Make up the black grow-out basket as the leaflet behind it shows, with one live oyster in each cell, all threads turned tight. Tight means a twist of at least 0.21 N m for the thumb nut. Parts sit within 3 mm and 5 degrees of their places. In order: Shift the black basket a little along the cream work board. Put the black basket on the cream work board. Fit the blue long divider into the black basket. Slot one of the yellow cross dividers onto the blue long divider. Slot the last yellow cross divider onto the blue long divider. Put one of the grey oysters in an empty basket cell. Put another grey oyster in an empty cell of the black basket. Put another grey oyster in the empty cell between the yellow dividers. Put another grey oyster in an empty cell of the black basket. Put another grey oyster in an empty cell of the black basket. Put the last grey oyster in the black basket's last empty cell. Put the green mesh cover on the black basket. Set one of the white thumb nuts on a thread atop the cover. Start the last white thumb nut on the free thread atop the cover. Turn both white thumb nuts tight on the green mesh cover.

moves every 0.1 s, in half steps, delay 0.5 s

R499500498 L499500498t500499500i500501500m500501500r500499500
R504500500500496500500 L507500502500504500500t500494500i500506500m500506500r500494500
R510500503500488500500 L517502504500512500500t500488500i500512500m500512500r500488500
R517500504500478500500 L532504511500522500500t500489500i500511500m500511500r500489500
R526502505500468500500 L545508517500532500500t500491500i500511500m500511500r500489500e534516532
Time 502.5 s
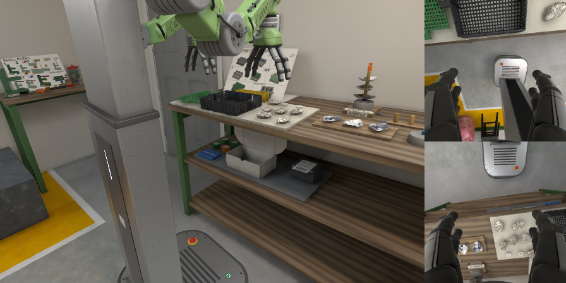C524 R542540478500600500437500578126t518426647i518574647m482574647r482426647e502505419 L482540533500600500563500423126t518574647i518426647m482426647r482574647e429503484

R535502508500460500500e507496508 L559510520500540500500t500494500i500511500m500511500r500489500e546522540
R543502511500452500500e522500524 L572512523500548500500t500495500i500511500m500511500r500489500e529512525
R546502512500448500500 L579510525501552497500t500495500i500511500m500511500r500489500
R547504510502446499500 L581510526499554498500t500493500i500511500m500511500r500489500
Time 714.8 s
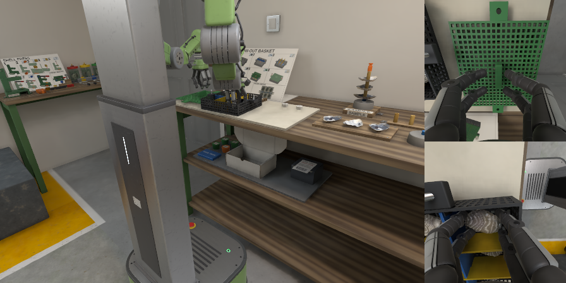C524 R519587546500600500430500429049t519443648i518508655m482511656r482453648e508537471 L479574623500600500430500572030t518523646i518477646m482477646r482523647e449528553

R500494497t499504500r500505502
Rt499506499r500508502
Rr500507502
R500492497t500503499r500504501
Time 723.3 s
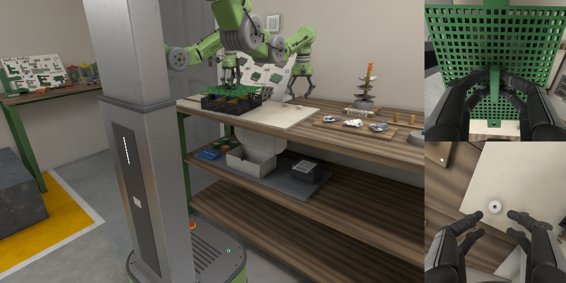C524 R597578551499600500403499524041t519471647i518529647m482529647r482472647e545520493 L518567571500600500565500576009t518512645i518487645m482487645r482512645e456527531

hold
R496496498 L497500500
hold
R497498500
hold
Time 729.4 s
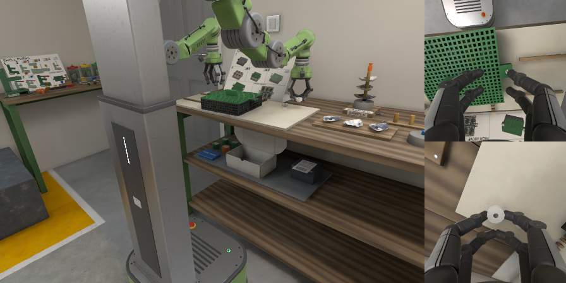C524 R595578551500600500403500522021t519483645i518520646m482505641r482495641e544524493 L496563587500600500431500572041t518528647i518471647m482471647r482529647e446520531

R388500546500468500500 L458500527500420500500e494502512
R388500546500468500500 L460498526500420500500e495502513
R389498544498470501500 L461498528501422502500e495500513
R389496544501470502500 L461498528501422502500e496498515
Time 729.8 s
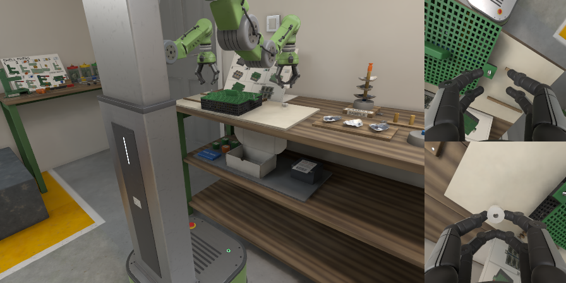C524 R582566557500600501400499509021t519483645i518520646m482505641r482495641e537524497 L489563593500600500404500529041t518528647i518471647m482471647r482529647e445520533

R389498544501468502500 L461500528500422500500e495496513
R389500544501468502500 L461498528502422499500e494498516
R392498545501468502500 L461496528501422502500e494498516
R391498543501468502500 L460498526501420502500
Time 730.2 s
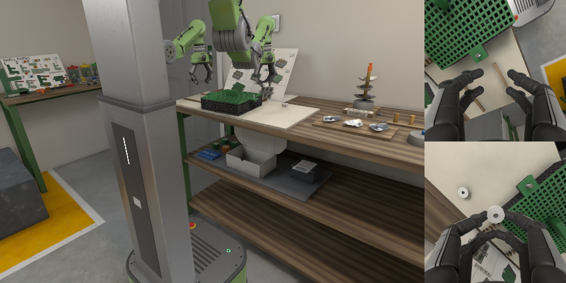C524 R558565567500600500401500485021t519483645i518520646m482505641r482495641e526525501 L480563599500600499404500471041t518528647i518471647m482471647r482529647e443520535

R389496544501470502500 L461496528501420502500
R389498544500470500500 L460498526500422500500
R392498542501470502500 L463498527500422500500
R397498541501470502500 L461498528501422502500
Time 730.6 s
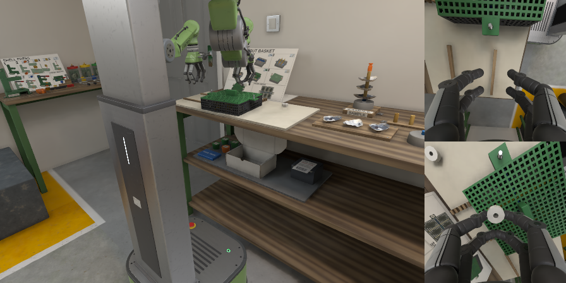C524 R531564579500600500408500460021t519483645i518520646m482505641r482495641e516523506 L470563607500600499442500419041t518528647i518471647m482471647r482529647e442519538

R411498537503474500500 L463496527501424502500
R428498529503480500500 L463498524503426500500
R453506516501488502500 L468498520503436500500
R477512506501494502500 L474498516501448502500
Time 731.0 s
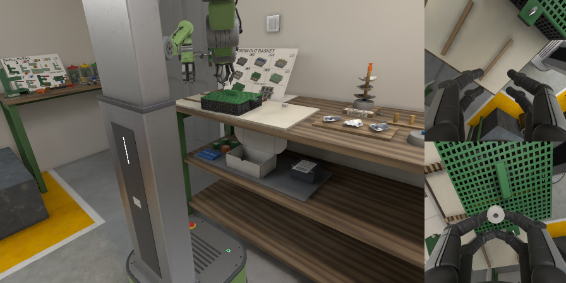C524 R508565589500600499420500440021t519483645i518520646m482505641r482495641e506518514 L462563613500600499497499400041t518528647i518471647m482471647r482529647e440516541

R494510499e500494503 L484506509500466500500e497522517
R500500497503498500500 L493512505500482500500
L497510500
R500498497 L498502497501498502500
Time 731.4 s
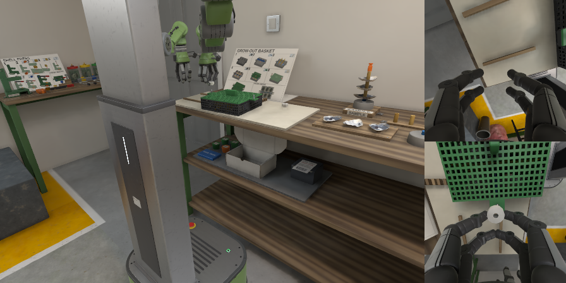C524 R488565598500600499433500426021t519483645i518520646m482505641r482495641e496509521 L454563620500600499551499414041t518528647i518471647m482471647r482529647e439512545

hold
hold
hold
hold
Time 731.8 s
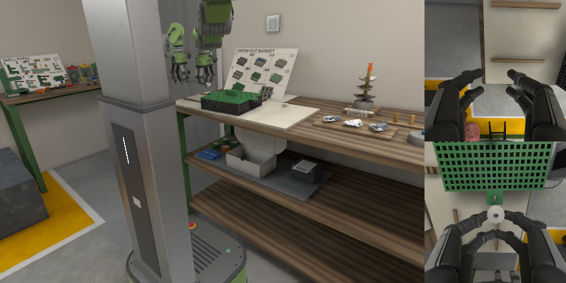C524 R485567599500600499435499424021t519483645i518520646m482505641r482495641e495507522 L450565623500600499573499431041t518528647i518471647m482471647r482529647e438515548

hold
hold
hold
R503498493 L502496496
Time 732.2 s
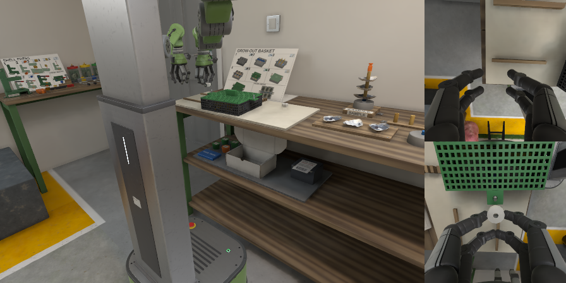C524 R485567599500600500436500424021t519483645i518520646m482505641r482495641e495507522 L449565623500600499573500432041t518528647i518471647m482471647r482529647e438515547

hold
R502498496
R500496497
Rt500528486i500458475
hold
R503500493
R506502491
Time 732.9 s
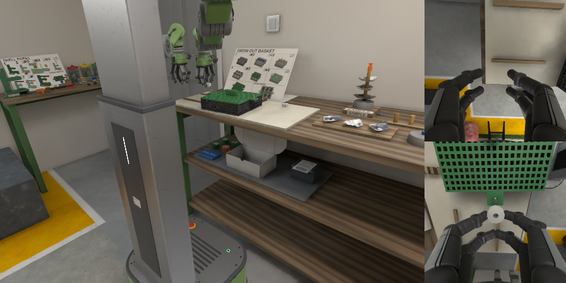C524 R485567599500600500435500424021t519483645i518520646m482505641r482495641e495507522 L450565623500600499573500432041t518528647i518472647m482471647r482529647e438515547

R507504490
R507504490
R507506490
R507504493
R507504493
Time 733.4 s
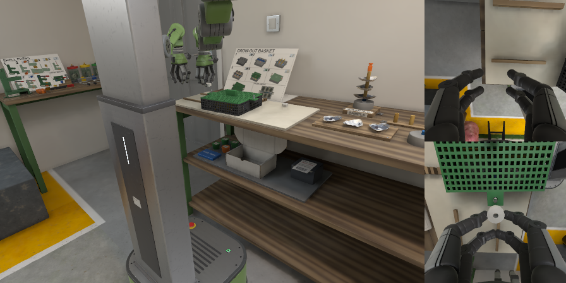C524 R486567598500600500435500424021t519483646i518520646m482505641r482495641e495508522 L450565623500600499573500432041t518528647i518472647m482471647r482529647e438515547

R507504490
R507504490
R506504491
R504506492
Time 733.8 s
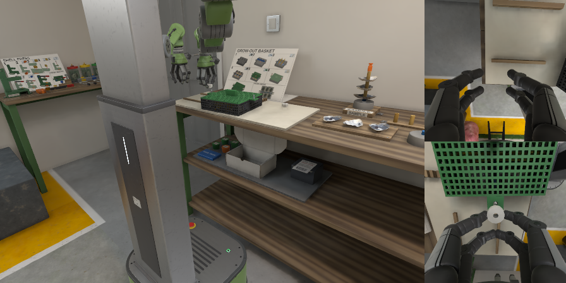C524 R487568597500600500435500424021t519483646i518520646m482505641r482495641e496510520 L450565623500600499573500432041t518528647i518471647m482471647r482529647e438515547

R502508496
R500508497
R500508497
R499510496
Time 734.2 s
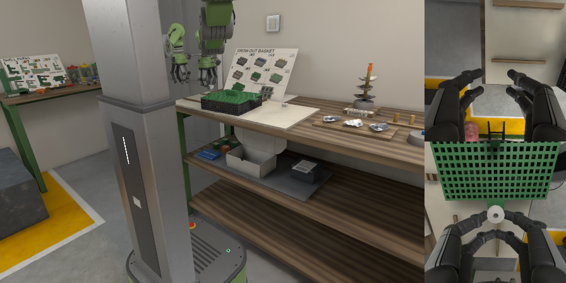C524 R489569596500600500436500424021t519483646i518520646m482505641r482495641e496512519 L450565623500600499573500432041t518528647i518472647m482471647r482529647e438515547

R500508497
R502508496
R502506496
hold
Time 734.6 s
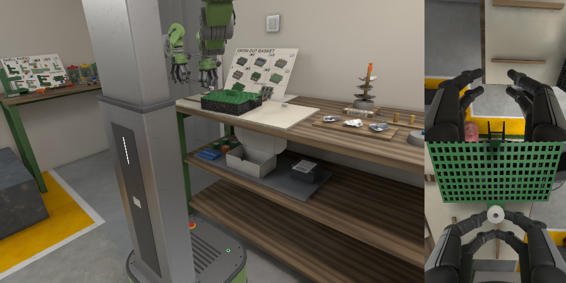C524 R489571596500600500435500424021t519483646i518520646m482505641r482495641e497513519 L450565623500600499573500432041t518528647i518472647m482471647r482529647e438515547

R499502496
hold
hold
Rt500522490i500466483m500481489r500519489
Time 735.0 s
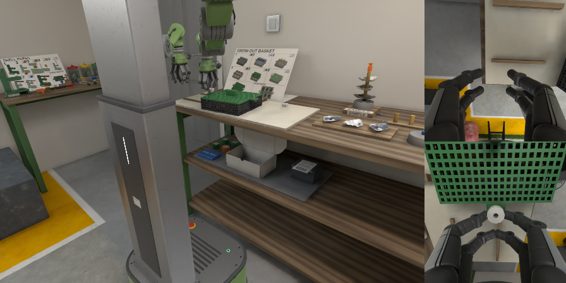C524 R489574596500600500435500424021t518483646i518520646m482505641r482495641e497513519 L450565623500600499573500432041t518528647i518471647m482471647r482529647e438515547

Rt500508497i500487496m500493497r500507497
Rt500499500i500500501m500501500r500499500
Rt500499500i500501500
Rt500499500i500501500m500501500r500499500
Rt500498500i500502500m500501500r500499500
Rt500495500i500505500m500508501r500492501
Rt500489500i500510500m500516503r500484503
R500496497t500493501i500507500m500517504r500483504
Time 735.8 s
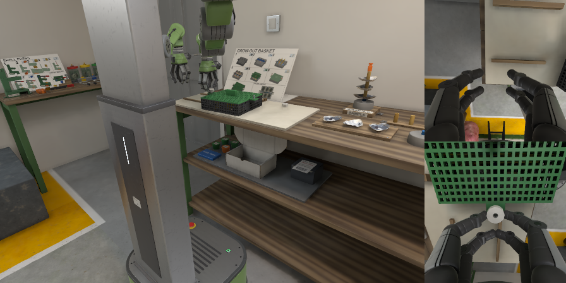C524 R489574596500600500435500424023t518481646i518520646m482506642r482494642e497513519 L450565623500600499573500432041t518528647i518472647m482471647r482529647e438515547

Ri500503500m500513503r500486503
Rm500508502r500492502
R500486497i500499500
R502470496r500498501
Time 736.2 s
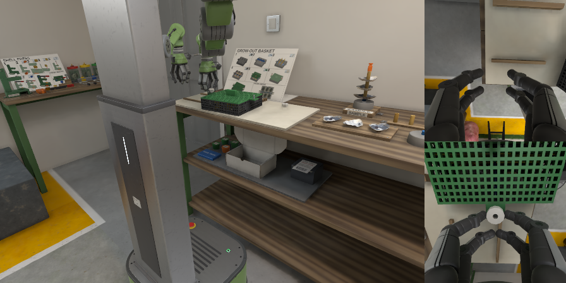C524 R489574596500600500435500424028t519479646i518523647m482508642r482492642e497513519 L450565623500600499573500432041t518528647i518471647m482471647r482529647e438515547

R515456490500496500500
R535450480500490500500m500501500r500499500
R566464468500482500500
R591484460500474500500
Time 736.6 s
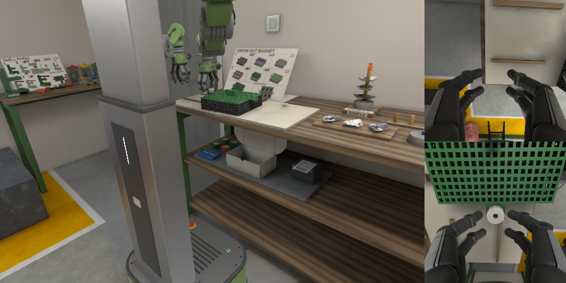C524 R489574596500600500435500424043t519471647i518530647m482526646r482474646e497513519 L450565623500600499573500432041t518528647i518472647m482471647r482529647e438515547

R607496453498470501500
R610500451497470500500
R610500451499470498500 L507498490
R608500452499468498500 L518500480e503514490
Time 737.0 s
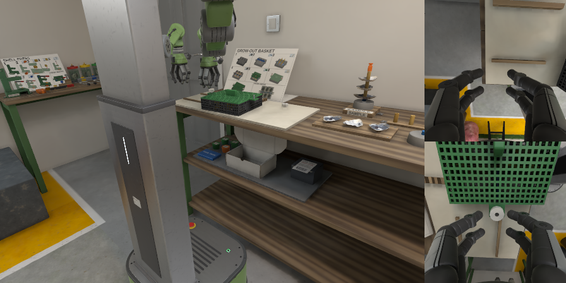C524 R492566594500600500438500421042t519471647i518529647m482528646r482472647e499514517 L450565623500600499573500432041t518528647i518471647m482471647r482529647e438515547

R610498451499468498500e527504486 L532500470e507518483
R609498450500470500500e549504475 L544500459500498500500e510520476
R610498451500470500500e528504485 L559500448e511518470
R608500452500468500500 L569500439500498500500e512518465
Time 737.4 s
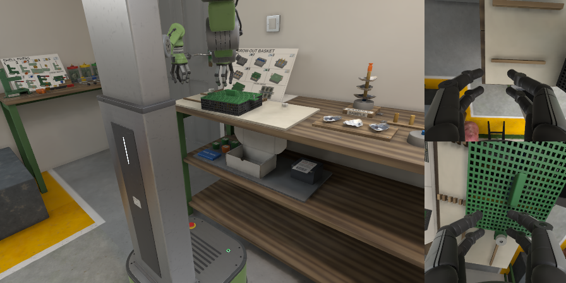C524 R513565586499600500455500411042t519471647i518529647m482529646r482471647e508520510 L450565623500600499573500432041t518528647i518472647m482471647r482529647e438515547

R608500452500468500500e527500490 L576500434e511510463
R608498452499470498500 L579500432499498498500e510510466
R604506453499470498500 L577500433499498498500e509510471
R599516456502472499500 L572500436e510504476
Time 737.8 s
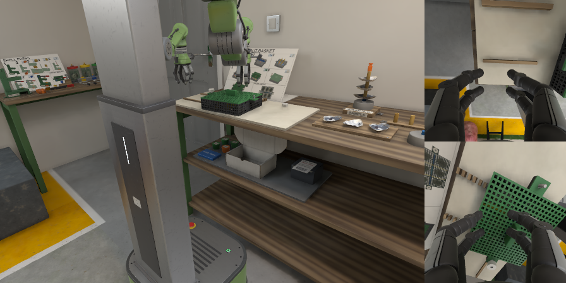C524 R534564577500600500474500403042t519471647i518529647m482529646r482471646e518522504 L455565618500600500573500432041t518528647i518471647m482471647r482529647e439518543

R576536466502478499500 L563502443e509500481
R547550479500486500500e519506489 L552500453499498498500e509506489
R519550489e505504494 L537500466e509508496
R505536497 L524500478
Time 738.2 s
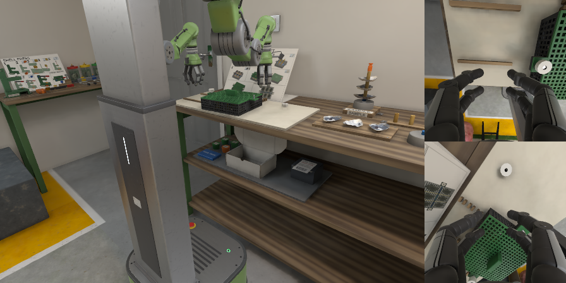C524 R560565566500600499499499400042t519471647i518529647m482529646r482471646e528522499 L472566604500600500574500433041t518528647i518472647m482471647r482529647e442521535

R496522498500500497500 L511500487
R497506500
hold
hold
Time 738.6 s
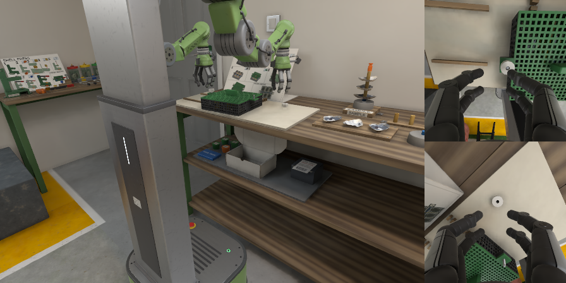C524 R577572559499600499516500401042t519471647i518529647m482529646r482471646e536523496 L486566592500600500575500434041t518528647i518472647m482471647r482529647e443522530

hold
hold
hold
R497498500
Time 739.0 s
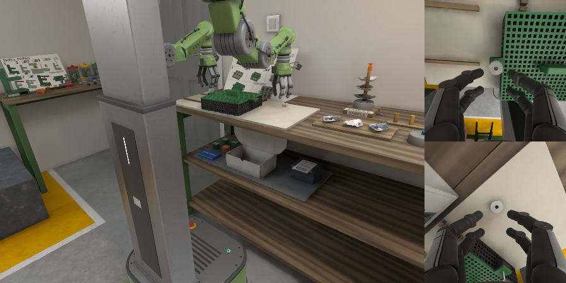C524 R577577559500600499516499401042t519471647i518529647m482529646r482471646e535524495 L489566589500600500575500434041t518528647i518472647m482471647r482529647e444522530

L499500498
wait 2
R498514494 L502508499
R497530492 L502518499
R499544491 L502524499
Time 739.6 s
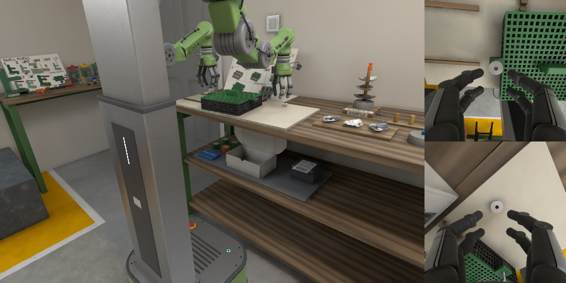C524 R577577559500600500516499401042t519471647i518529647m482529646r482471646e535524495 L489566589500600500575499434041t518528647i518472647m482471647r482529647e444522530

R500548493 L500524497
R499542496 L499522498
R499528498 L499516498
R499514498 L499508498
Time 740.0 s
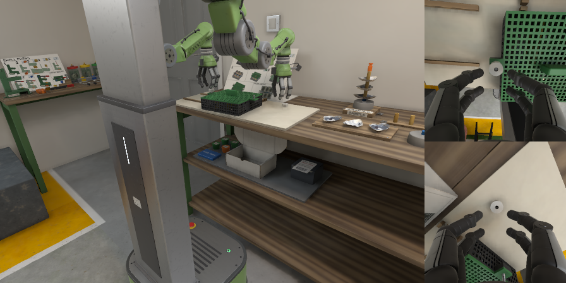C524 R577580559500600499516499401042t519471647i518529647m482529646r482471646e535525495 L490568589500600500575500434041t518528647i518472647m482471647r482529647e444523530

hold
hold
hold
Rt500504499i500497500m500498500r500502500 Lt500497500i500504500m500503500r500497500
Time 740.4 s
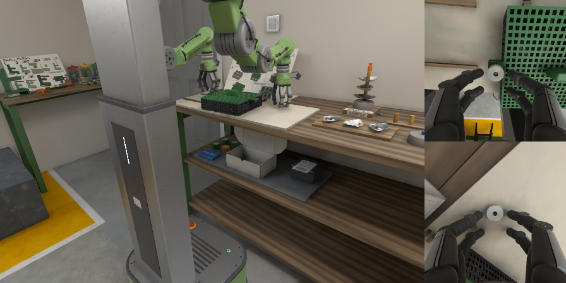C524 R577589558500600499516499401042t519471647i518529647m482529646r482471646e535528494 L490573589500600500575500434041t518528647i518472647m482471647r482529647e444526530

Rt500509500i500492500m500492500r500508500 Lt500491500i500509500m500509500r500491500
Rt500512500i500488500m500488500r500512500 Lt500487500i500513500m500512500r500488500
Rt500511500i500488500m500488500r500512500 Lt500489500i500511500m500512500r500488500
Rt500506500i500494500m500495500r500505500 Lt500494497i500510496m500509497r500491497
Rt500500499i500499499m500496500r500505500 L499500498t500483491i500525487m500521489r500479489
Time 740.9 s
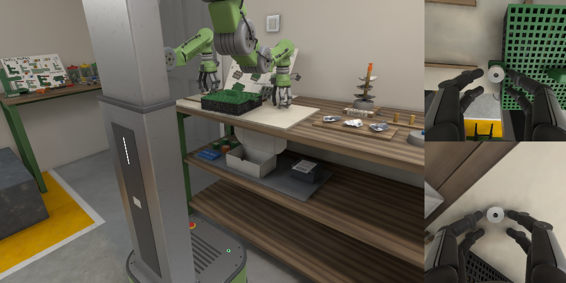C524 R577590558500600500516500401042t518471647i518529647m482529646r482471646e535528494 L490573589500600500575499434041t518528647i518472647m482471647r482529647e443526529

Rt500508497i500488496m500492497r500508497 Lt500473485i500538477m500531480r500469480
Rt500519491i500472488m500476489r500524489 Lt500472485i500539477m500527483r500473483
Rt500529485i500458478m500466479r500534479 Lt500469484i500541476m500524486r500476486
R498498497t500530483i500456475m500470480r500530480
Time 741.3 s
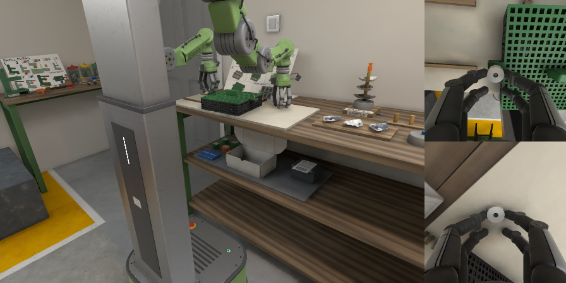C524 R577590558500600500516500401026t518481647i518523647m482518647r482481647e535528494 L490573589500600500575499434024t518520648i518480648m482482647r482518647e443526529

R498486497t500530484m500473482r500527482 Lt500470485
R499468498500498500500r500526483
R496448498500496500500
R489432495501492502500
